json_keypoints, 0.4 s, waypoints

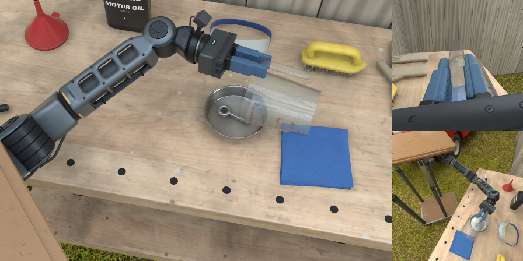R 359 -795 1107, -83 -56 6, -54 82 19, 22. Camera -69 -303 1917, 40 -31 -86, -57 -82 3
{"arm": {"points": [458.4, -728.0, 1100.1, 370.4, -812.2, 1102.7, 347.8, -778.0, 1110.7]}}

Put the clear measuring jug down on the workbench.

{"arm": {"points": [481.2, -665.3, 1167.3, 405.0, -749.3, 1126.9, 390.4, -736.9, 1133.7]}}
